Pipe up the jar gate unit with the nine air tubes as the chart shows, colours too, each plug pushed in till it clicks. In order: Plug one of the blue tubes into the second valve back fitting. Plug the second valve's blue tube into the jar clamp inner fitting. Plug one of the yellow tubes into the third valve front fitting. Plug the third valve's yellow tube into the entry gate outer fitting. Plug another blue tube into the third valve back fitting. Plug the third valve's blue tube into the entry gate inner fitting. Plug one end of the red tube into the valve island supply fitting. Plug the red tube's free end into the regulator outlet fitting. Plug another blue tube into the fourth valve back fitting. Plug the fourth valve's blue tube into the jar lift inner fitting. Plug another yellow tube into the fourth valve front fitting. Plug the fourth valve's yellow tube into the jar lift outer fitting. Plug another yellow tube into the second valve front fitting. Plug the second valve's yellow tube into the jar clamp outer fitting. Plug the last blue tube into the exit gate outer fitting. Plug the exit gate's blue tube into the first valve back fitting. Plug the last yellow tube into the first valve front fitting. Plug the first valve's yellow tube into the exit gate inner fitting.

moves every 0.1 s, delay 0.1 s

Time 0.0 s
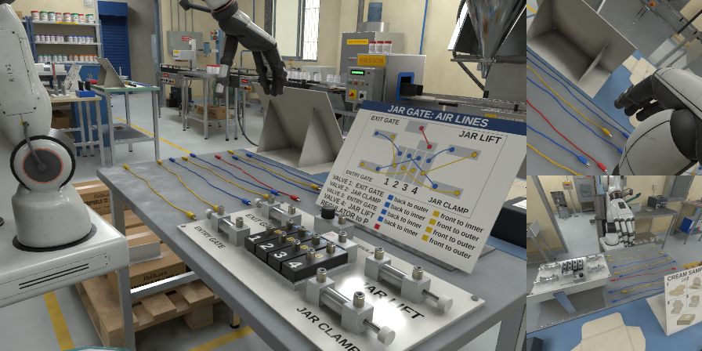C517 R489522525499600499577501564136t521485675i530648677m506649678r482650673l460647646e371466463

hold
R500498500
R500494500e500495500
R500489499e500488500
R500484499e500483500
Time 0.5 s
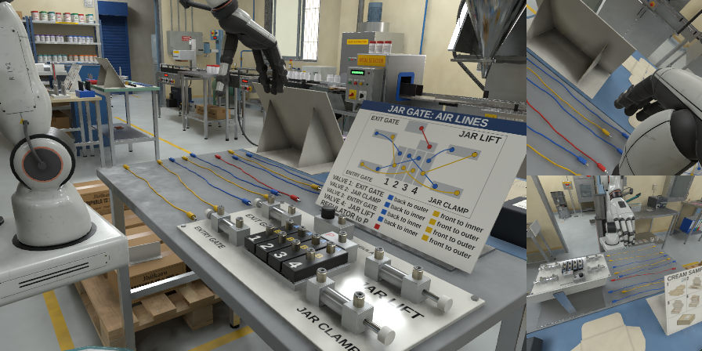C517 R489521525499600499577501564136t521485675i530648677m506649678r482650673l460647646e372466463

R500480499e500481500
R499475500e500480500
R499474500e500480500
R500477500e500480500
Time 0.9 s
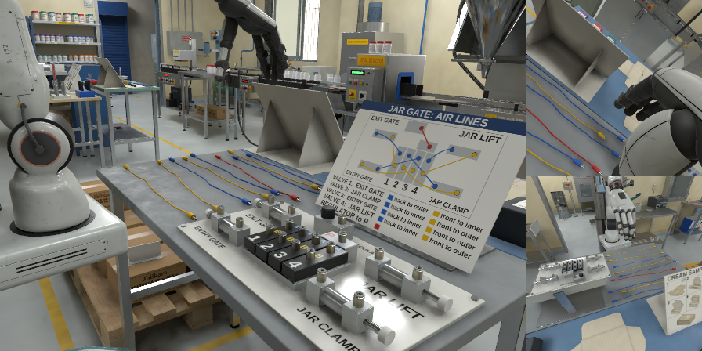C517 R489511525499600500577501564136t521485675i530648677m506649678r482650673l460647646e372457463

R500480499e500480500
R500480499e500480500
R500480499e500479500
R500480500e500479500
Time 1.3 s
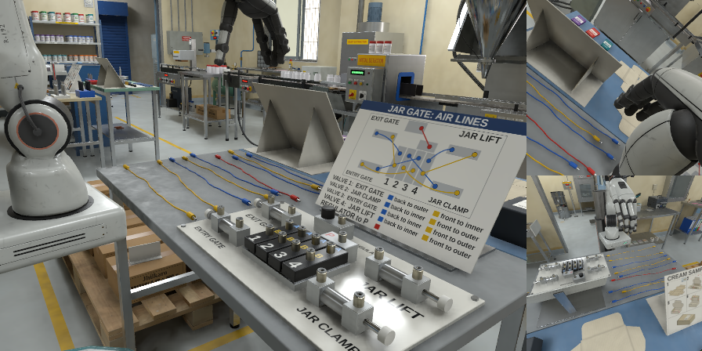C517 R489502525499600500577501564136t521485675i530648677m506649678r482650673l460647646e372449463

R500480500e500479500
R500479500e500479500
R500478499e500479500
R500479499e500479500
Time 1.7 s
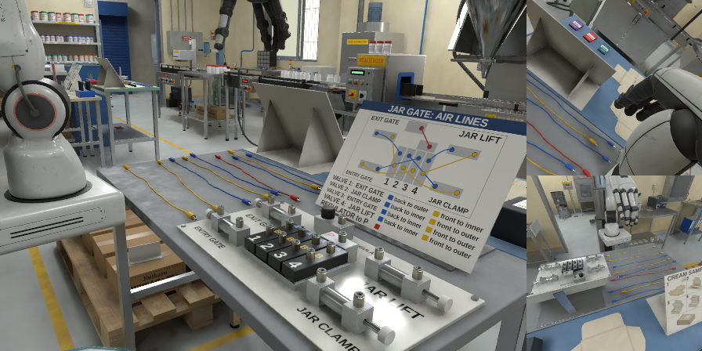C517 R489493525499600499577501564136t521485675i530648677m506649678r482650673l460647646e372439463

R500478499e500479500
R500479500e500479500
R500480500e500479500
R499479500e500479500
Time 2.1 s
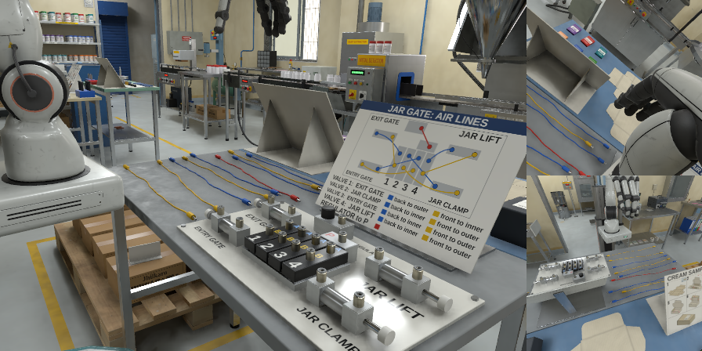C517 R489483525499600499577501564136t521485675i530648677m506649678r482650673l460647646e372430463

R499479499e500480500
R500479499e500480500
R500480499e500480500
R500483500e500480500
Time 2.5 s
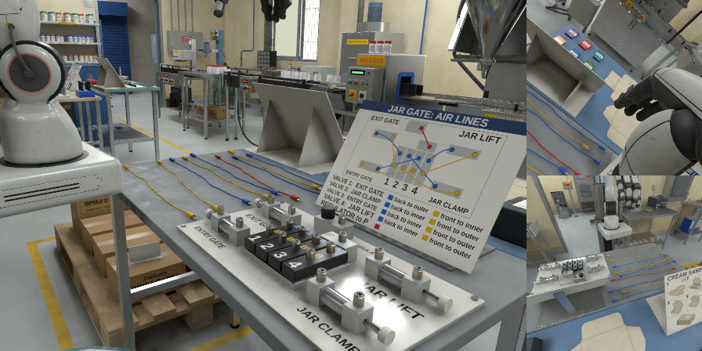C517 R489474525499600499577501564136t521485675i530648677m506649678r482650673l460647646e372421463

R500487500e499481500
R500493499e500488500
hold
hold
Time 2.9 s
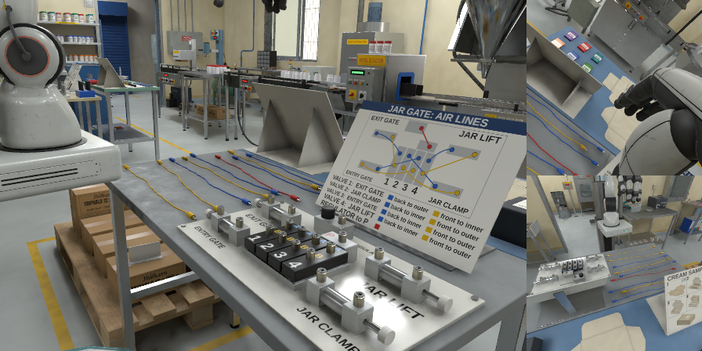C517 R489470525499600499577501564136t521485675i530648677m506649678r482650673l460647646e372413463

hold
hold
hold
B498498500
B489493500
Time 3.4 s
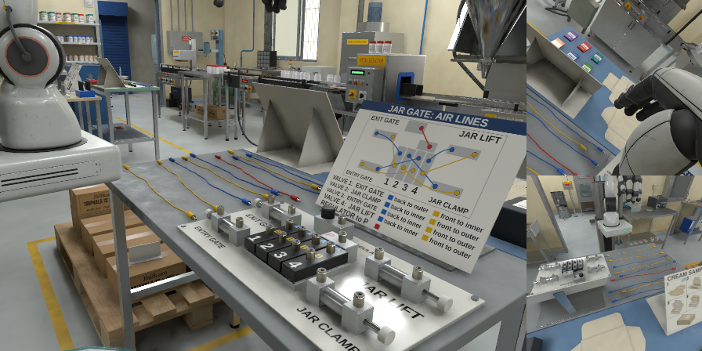C517 R489470525499600499577501564136t521485675i530648677m506649678r482650673l460647646e372414463

B477485500
R498498496 B466477500
B458471500
B454468501
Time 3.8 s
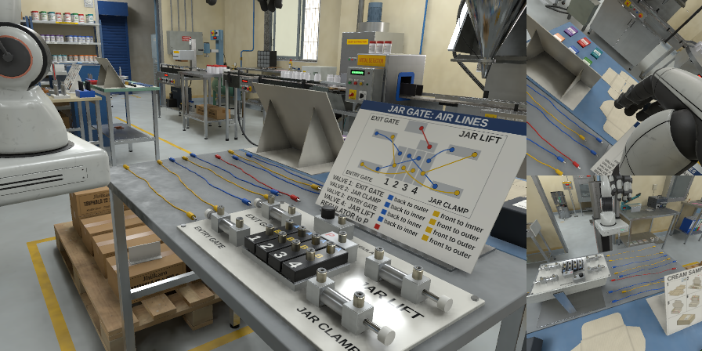C517 R485470512499600499577501564136t521485675i530648677m506649678r482650673l460647646e368414452

B453468501
B456470500
B463475500
B473481500
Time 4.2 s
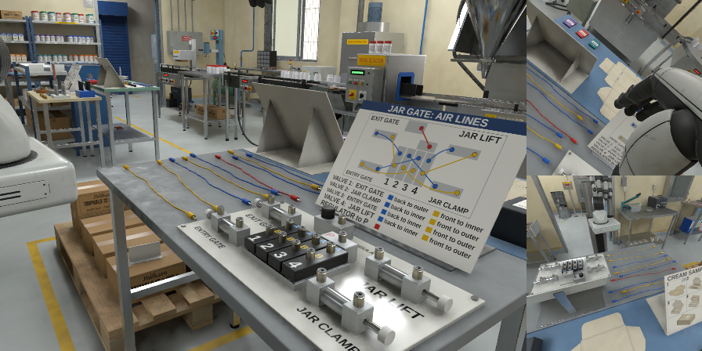C517 R479470488499600500577501564136t521484675i530648677m506649678r482650673l460647646e362414429

B484489500
hold
hold
hold
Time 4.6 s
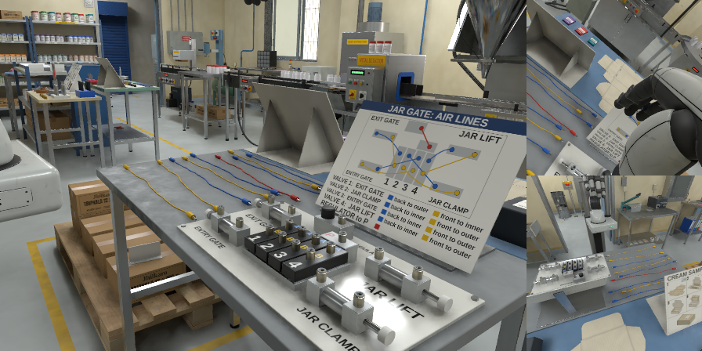C517 R477470482499600500577500564136t521484675i530648677m506649678r482650673l460647646e359414419

hold
hold
Rm500499500
Ri498500500m500483501r500491501l500499501
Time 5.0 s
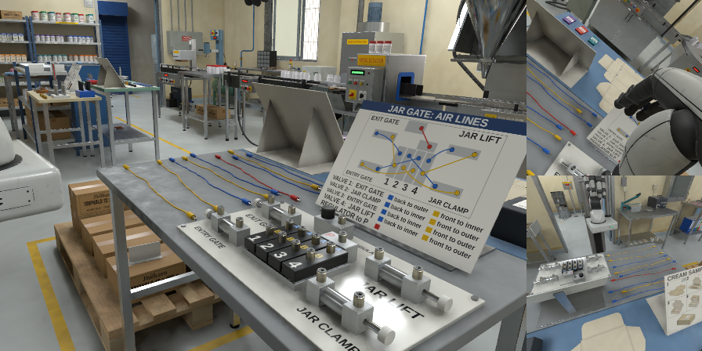C517 R477470482499600499577501564136t521484675i530648677m506649678r482650673l460647646e360414420

Ri495500500m500438481r500454496l502475509
Ri493500499m502420447r502415462l507431500
Ri494500499m503441437r503426433l510414463
Rm502478456r503464432l506443435
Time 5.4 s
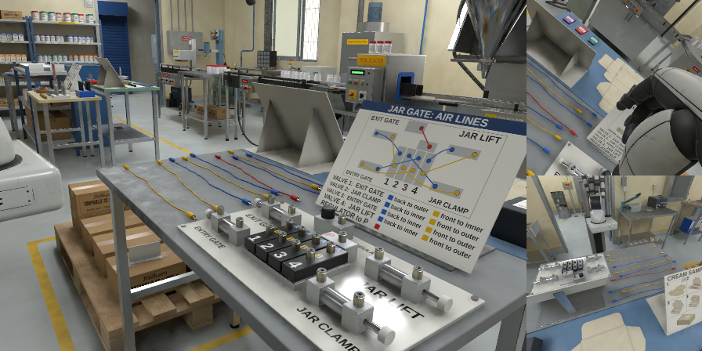C517 R477470482499600499577501564104t521484675i524648676m507572640r484575649l465592652e359414420

Rm501495483r501493463l502482445
Rm501499492r501499488
Rm501500494r500500497l501501493
Rr500500497l501500497
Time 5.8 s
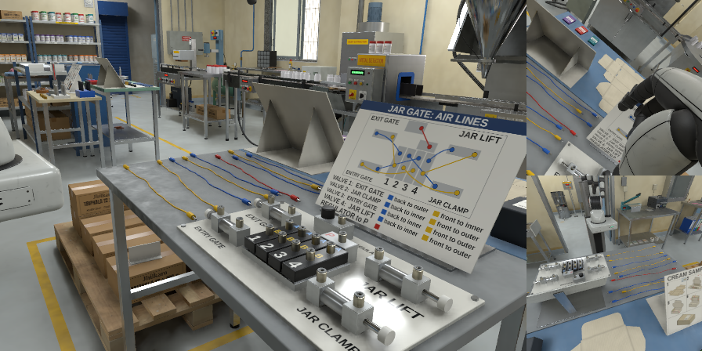C517 R477470482499600499577501564099t521484675i522648676m509561608r486557596l469555587e359414420

Rr500500498
hold
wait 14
R500508493499499499500t500503501i500490502
R500518485497497498500t500509501i500484502
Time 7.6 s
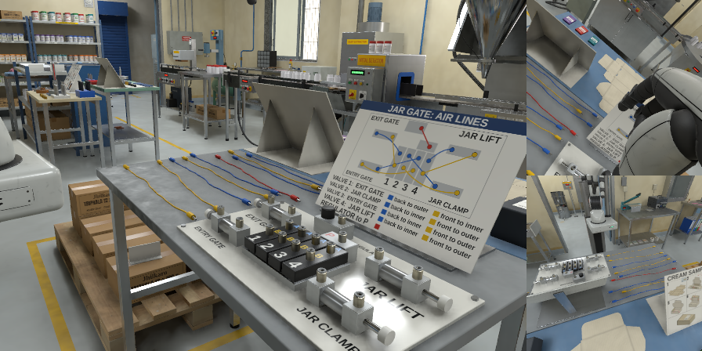C517 R477470482500600499577501564099t521484675i522648676m509562606r486557594l470555585e359414420

R500527477494494497500t500511501i500483501
R500531472491491496500t500511500i500487500
R500533471490490496500t500512500i500487500
R499533472489489496500t500513500i500487500
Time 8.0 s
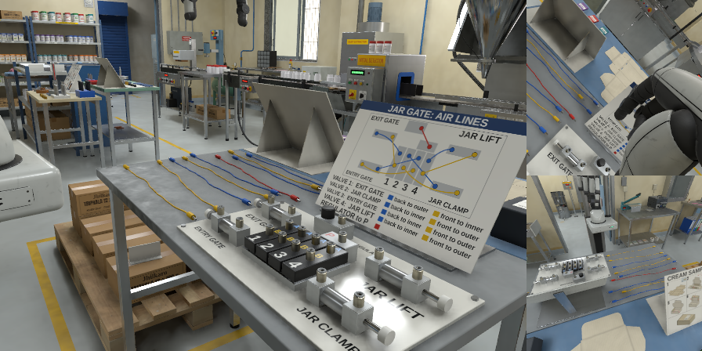C517 R477483471505599489569504572075t522498677i522626678m509562606r486557594l470555585e357414420

R499532473489489495500t500513500i500487497
R500532473489490495500t500512500i500488489
R500533472489490495500t500511500i501488481
R499534471490490496500t500510496i502489483
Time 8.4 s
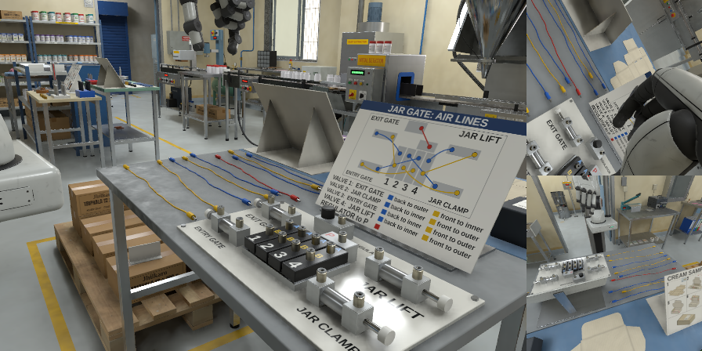C517 R477497458514596475557512581049t522514677i522607670m509562606r486557594l470555585e354415420

R499528475492493497500t500510490i502490491
R500520482495496498500t501510482i502490498
R500510491t501509482i501494499
R500503497t501510489i500495500
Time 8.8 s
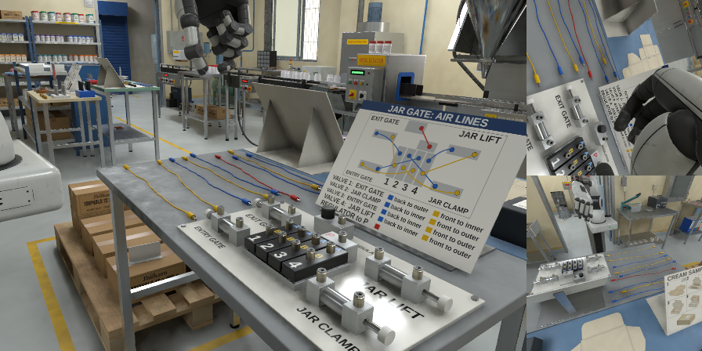C517 R477508448521592468549518585027t523529662i525593657m509562606r486557594l470555585e353415421

Rt501510496i500497500
Rt501509499
hold
hold
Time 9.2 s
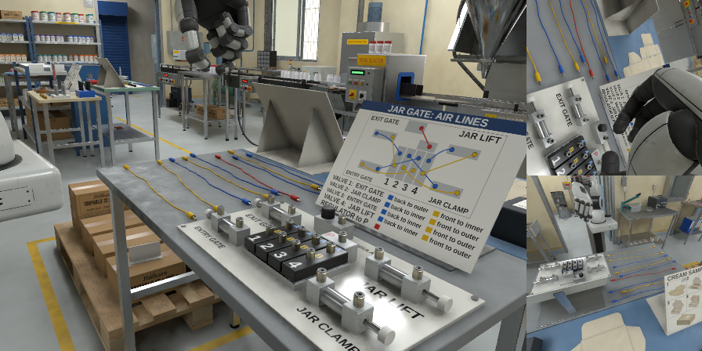C517 R477508448521592468550519585014t524541655i525590657m509561605r486557594l470555585e353415421

hold
Rt500501500
hold
Rt500498500
R501507505t500500499i500497499m500500499r500500499l500500499
R502516514t501501500i500499500m499500500r500501500
R504526524497500503500
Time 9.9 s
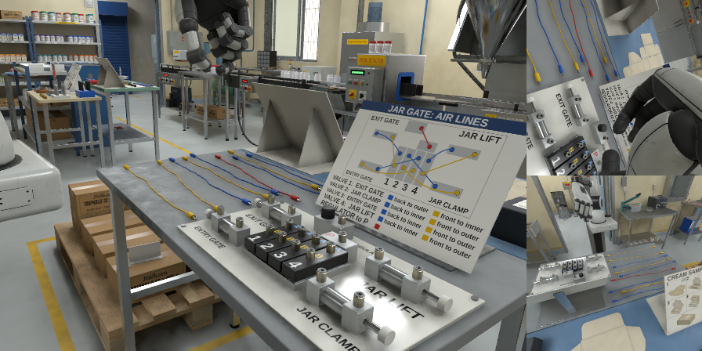C517 R477509449521592468550519585013t524542654i525589656m509561605r486557594l470555585e354414421

R506533532494500508500i500501500r500500501l501500500
R507536535492502511500t500501500
R506535533490504510500
R505532530488506506500
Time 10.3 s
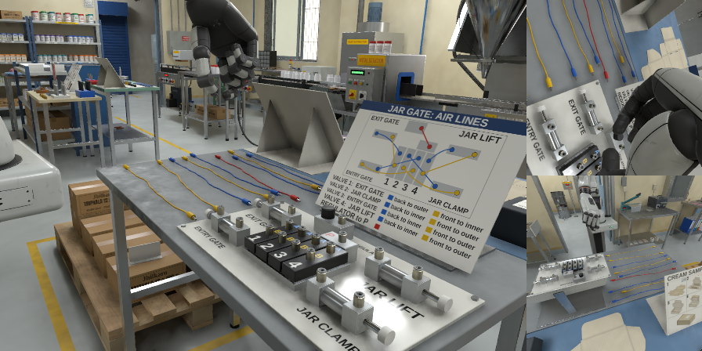C517 R479523461510591460548531582011t525543655i525589656m508561605r486557594l470555584e372413425

R504529528488507502500
R503527526488507498500
R503525525488507496500
R503524524488507493500
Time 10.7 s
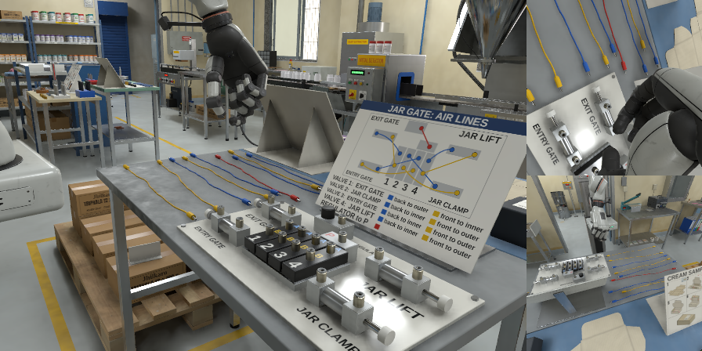C517 R481537474499580440555550567011t525544655i525589656m508561605r486557594l470555584e394417440

R503524522489507490500
R502524521491506487500
R501525520492505485500
R501525520493504484500
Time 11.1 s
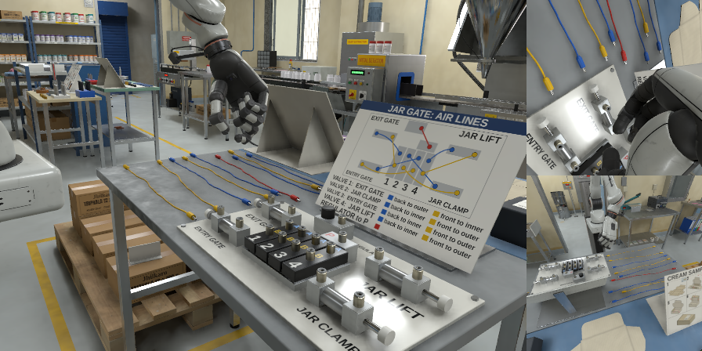C517 R483546482501571429567552553011t525544654i525589656m508561605r486557594l470555584e401421450

R501525519494503483500
R501526518496501482500
R501527518498499481500
R501528518501498481500
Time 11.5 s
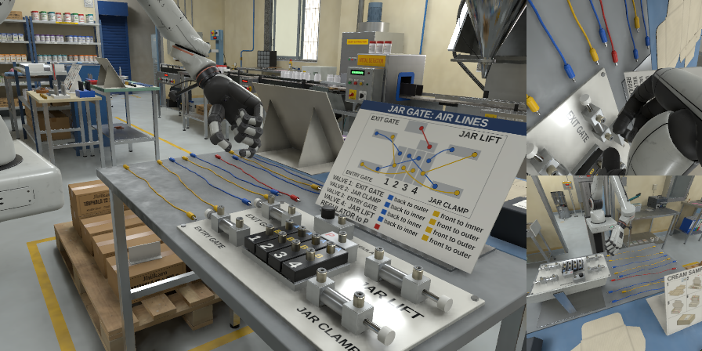C517 R485557490513562422581538544011t525544654i525589656m508561605r486557594l470555584e405429465

R501530518502496482500
R501535519504495483500
R502539520506494484500
R502536518506494488500
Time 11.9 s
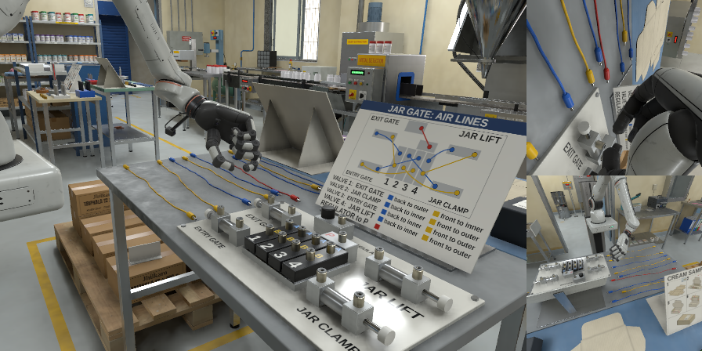C517 R487570499532558425587514548011t525544654i525590656m508561605r486557594l470555584e407440479

R502528514504496493500
R501517508503497496500
R500506502
hold
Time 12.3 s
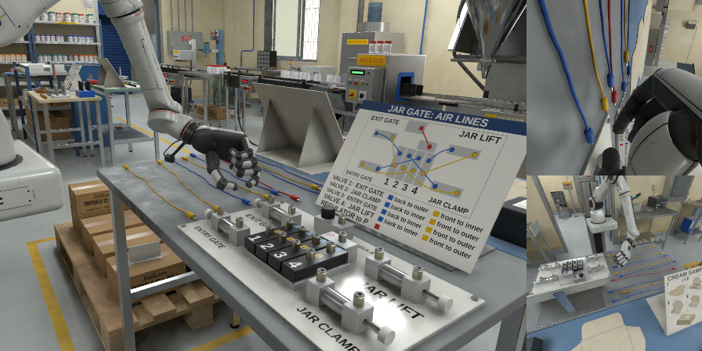C517 R488583506543557430585501553010t525544654i525590656m508561605r486557594l470555584e409451488

R500499498500500500500
hold
hold
R504505496500499500500
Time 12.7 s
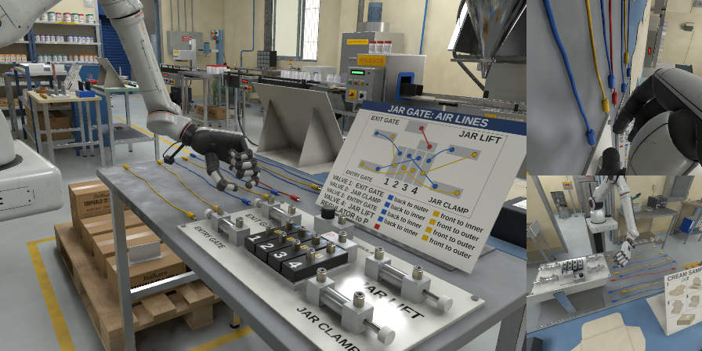C517 R488583506544557431584500554010t525544654i525590656m508561605r486557594l470555584e409451488

R509513492500497501500
R509517492500497501500
R505515495
R501511498
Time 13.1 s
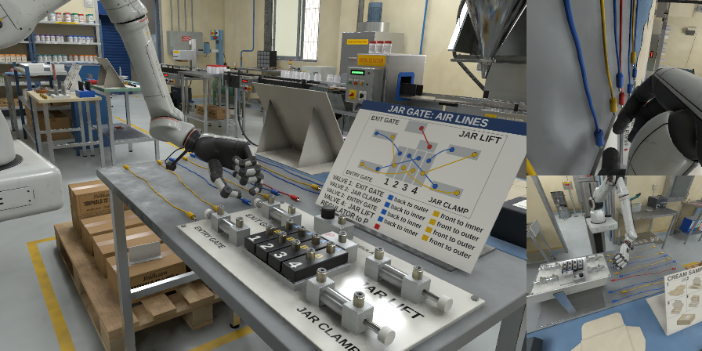C517 R491588504545557432583501556010t525544654i525590656m508561605r486557594l470555584e412454488

R500508499
R500505499
R500505499
hold
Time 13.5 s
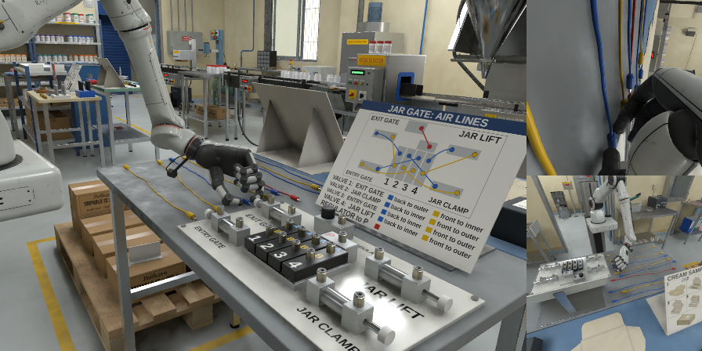C517 R492592504545557432583501556010t524544654i525589656m508561605r486557594l470555584e413457490

hold
Ri500500501
R500503498499500500500t501504501i500496501
hold
R499503498t501504500i500495500
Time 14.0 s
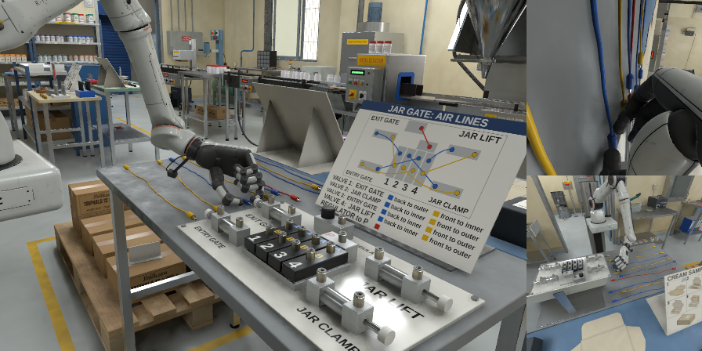C517 R492593504546557432583500556009t523544654i525588656m508561605r486557594l470555584e414457490

Rt502504500i501495500
R499503497t501503500
Rt501503500i501494500
Rt501503500
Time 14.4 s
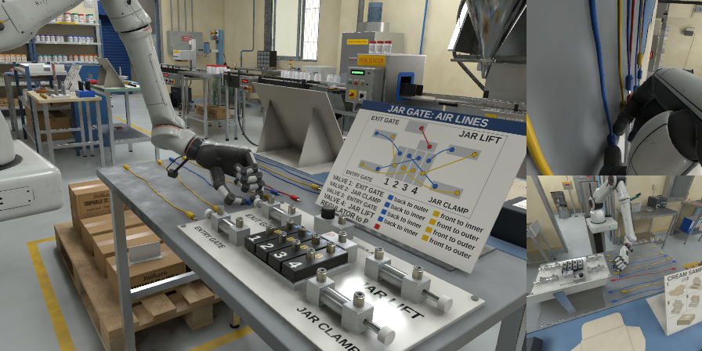C517 R492592505546557432583500556004t523549655i525587657m508561605r486557594l470555584e414457490

Rt501503500i501494499
Rt501503500i501493499
Rt501503500
Rt501503500i501494499
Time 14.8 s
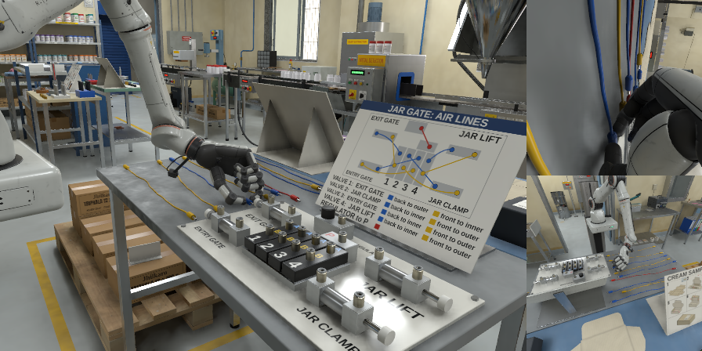C517 R492592505546557432583500556000t524552655i525584658m508561605r486557594l470555584e414457490

Rt501504497i501493496m500501499r500500499l500500499
Rt502512493i503485492m500500496r500500496l500501497
Rt504520489i505478487m500500495r500500496l501500496
R498500497t503520489i504478487m500500495r500500496l501501496
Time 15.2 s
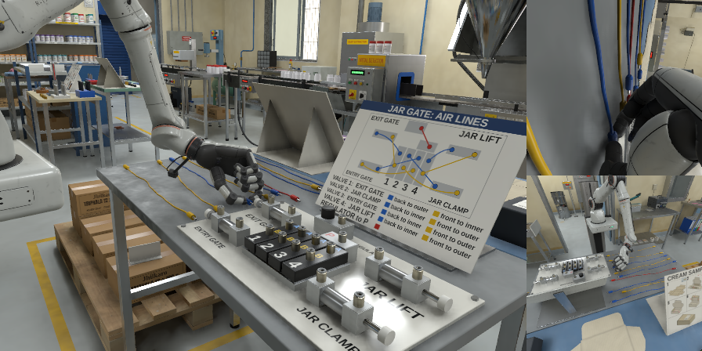C517 R492592504546557432583500556000t524554654i526582656m509562603r486557593l470555583e414457490

R498496496i505478487m500500495r500500496l501501496
R499484495501499501500t503521488m500500496r500500496
R501470495504499502500t503520489m500500496r500501496l500501497
R502458495508499504500i504479488m500500496r500501496l500501497
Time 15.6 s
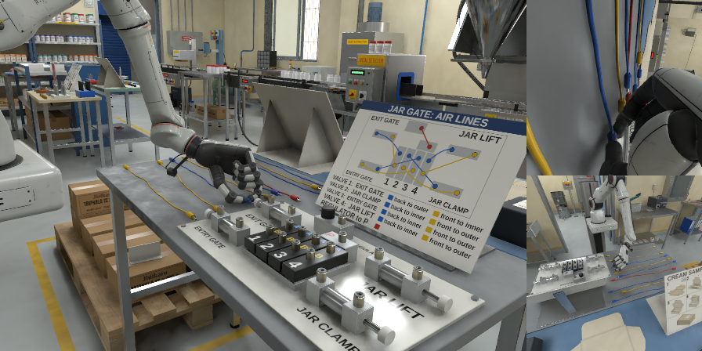C517 R492590504546558432583501556000t524554654i526582656m509561596r486557587l470557578e413454488

R502453494511498506500t504521488i505478487m500500496r500501496l500501497
R504452492514498508500m500501496r499501496l500501497
R505453489516499509500
R507456484516500509500m500502498r499502498l500501498
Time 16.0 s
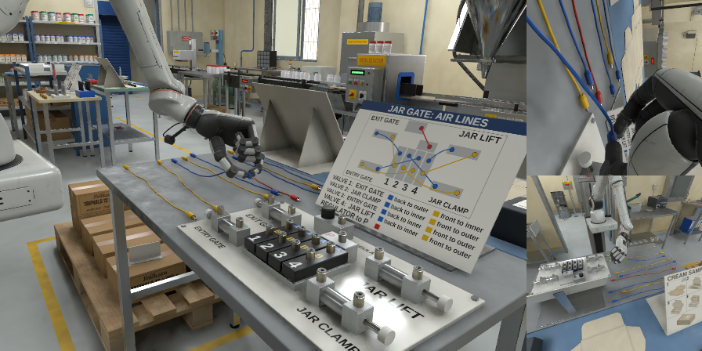C517 R493572502543571444581498559000t524554654i526581657m509562591r486558582l470558574e408435472

R509462479516500508500
R513468473516502509500
R515475467516503510500r500502499
R517481464516504510500
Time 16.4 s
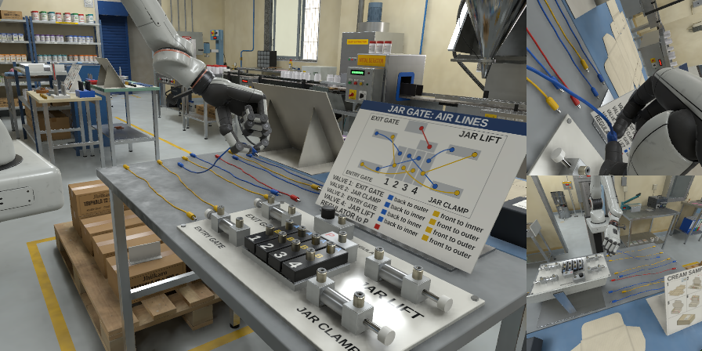C517 R496556495533587463581494558000t524554654i526581657m509564589r486560580l469559572e400421450

R516488462515505510500
R517493462514505510500
R517496462514504510500
R518497461515504510500
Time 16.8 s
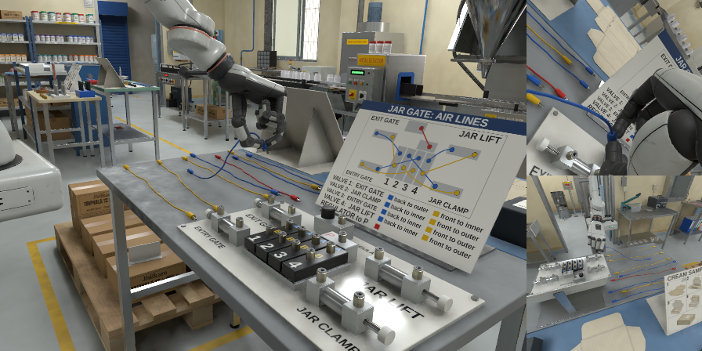C517 R501551480517597483586494551000t524554654i526581657m509564589r486561580l469559572e398417437

R517498462514504510500
R517498461514504510500
R517499460515503509500
R518499458516502508500
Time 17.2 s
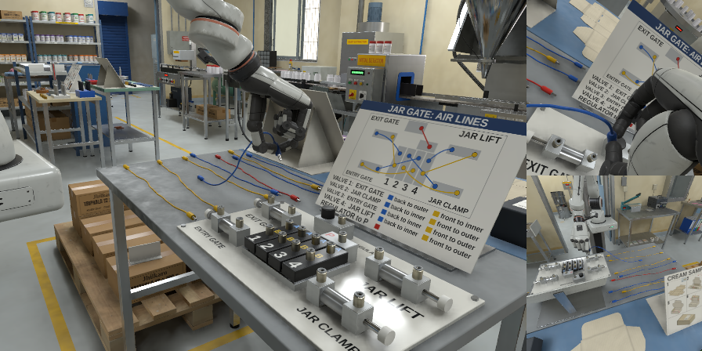C517 R508550465501600505589496545000t524554654i526581657m509564589r486561580l469559572e404419430

R518499456516501508500
R520501454516501508500
R521505451515500508500
R518516457515497508500
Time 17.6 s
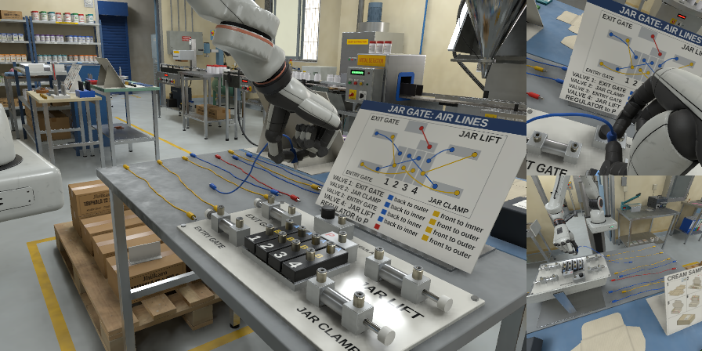C517 R515550447490595530591496542000t524554654i526581657m509564589r486561580l469559572e416424419

R512531471514495509500
R505539487511494509500
R500535501507495506500
R497523507504496504500
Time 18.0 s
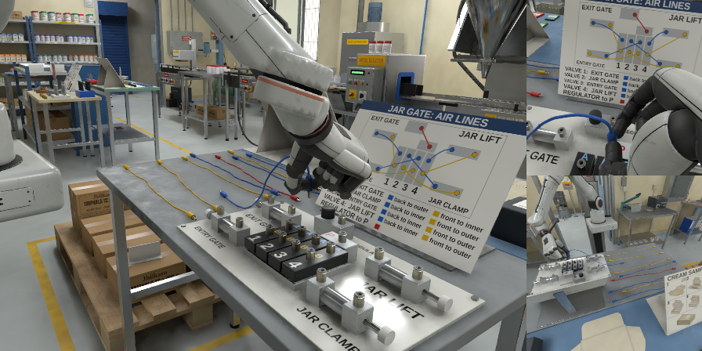C517 R520561434475585547588499548000t524554654i526581657m509564589r486561580l469559572e435441406

R497509505
hold
Rt503520489i504479488m500500499
Rt503516491i504483490m500501498r500501498l500501499
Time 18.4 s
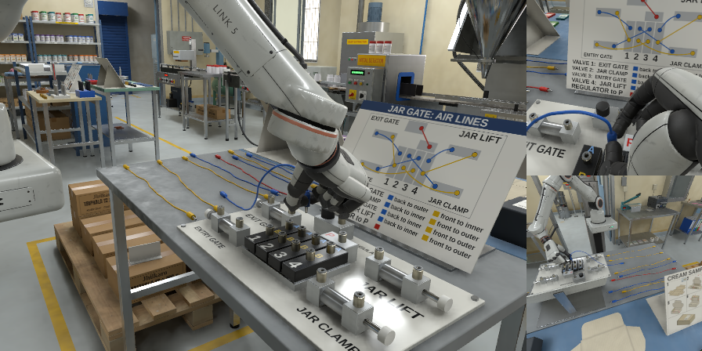C517 R520567436470582549586501551000t524554654i526581657m509564589r486561580l469559572e440447405

Rt502512494i502487493m500501497r499501497l500501498
Rt501509495i499490494m500501499r499501498l500501499
R498498501m500500501
Rt502509495i502490495r500500501l501499501
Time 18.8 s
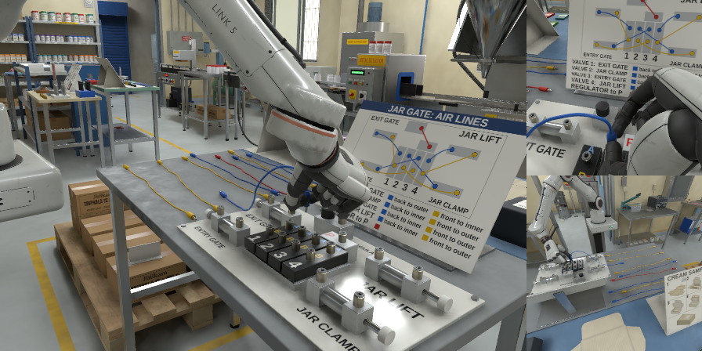C517 R520567436471582549586500551000t524553654i526581657m509565587r485562578l468560570e439447405

hold
hold
R497508500502500500500
R495517500503500501500
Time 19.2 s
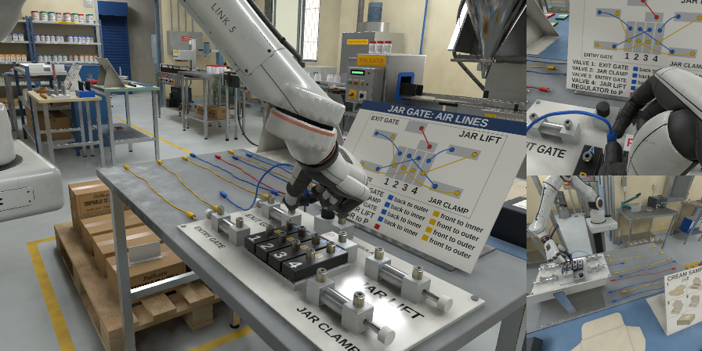C517 R519567436471582549586500551000t524553654i526581657m509565588r485561579l468559571e439446405

R496517500t502511495i502489495m500499501l501500501
R498510501t502513493i502487493
R498507501t502512494
R498505500t502510495i502490495
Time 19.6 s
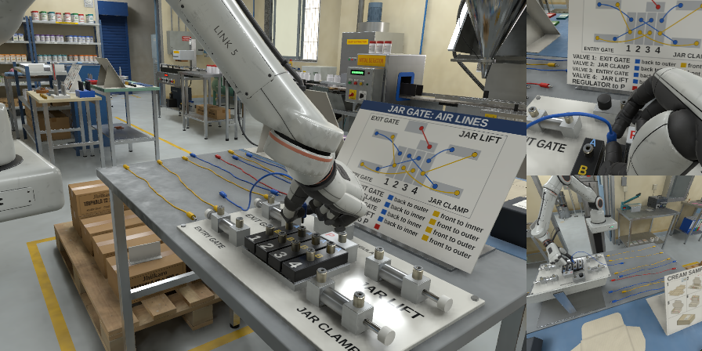C517 R518573436470580551586500551000t524553654i526581657m509564589r485561579l469559572e442451404

R499503500i502491495
R499502500
hold
hold
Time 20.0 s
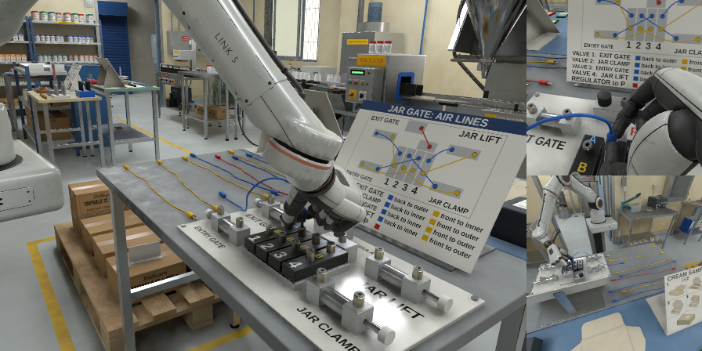C517 R518575436470580551586500551000t524553654i526581657m509564589r485561579l469559572e443452403

hold
hold
hold
R499502500
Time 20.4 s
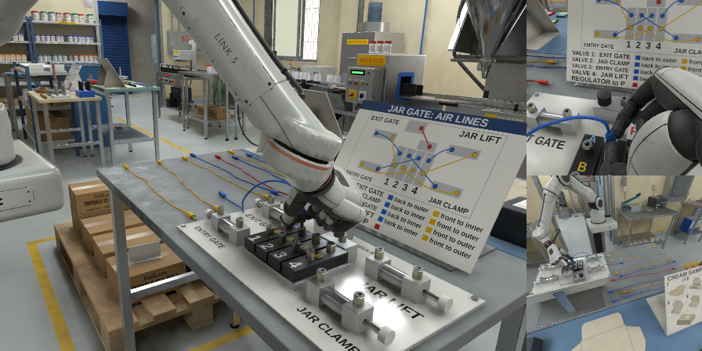C517 R518575436470580551586500551000t524553654i526581657m509564589r485561579l469559572e443452403

R499505500
R498508500t502511495i502490495
R498509500t502513494i502488494
R498509500t502515492i502485492
